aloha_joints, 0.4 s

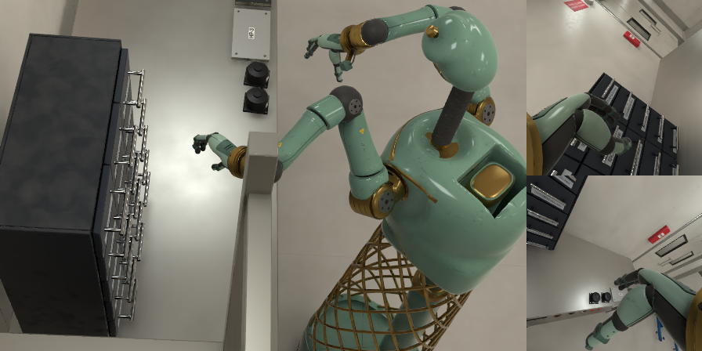R joints 147 5 77 81 112 82 -107, 379 27 460, 0 0 -100, 100 0 0, 81, tips 13 -10 103, 18 89 104, 3 90 105. L joints 146 -7 -82 112 -80 80 71, 371 396 436, 41 10 -91, -91 0 -41, 34, tips 13 -16 105, 18 -62 105, 4 -64 105. Torso joints 775. Camera -315 1076 1759, 36 -45 -82, -70 -71 9
[2.546, -0.126, -1.440, 1.960, -1.403, 1.399, 1.233, 0.43, 0.013, -0.016, 0.105, 0.018, -0.062, 0.105, 0.004, -0.064, 0.105, 2.574, 0.084, 1.336, 1.421, 1.954, 1.434, -1.873, 1.00, 0.013, -0.010, 0.103, 0.018, 0.089, 0.104, 0.003, 0.090, 0.105, 0.775]

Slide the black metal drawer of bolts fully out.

[2.469, 0.070, -1.232, 2.065, -0.920, 1.409, 0.838, 0.29, 0.013, -0.019, 0.104, 0.018, -0.058, 0.106, 0.004, -0.060, 0.105, 2.573, 0.085, 1.336, 1.422, 1.954, 1.434, -1.874, 1.00, 0.013, -0.010, 0.103, 0.018, 0.089, 0.104, 0.003, 0.090, 0.105, 0.775]
